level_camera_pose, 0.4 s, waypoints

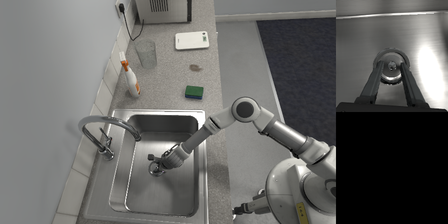R -156 990 301, -46 88 13, 26 0 97, 36. Camera 1757, -8 84 54, 100 10 0
R461747325454588513526500597036

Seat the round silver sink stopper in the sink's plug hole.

R465741324454588513526500596080
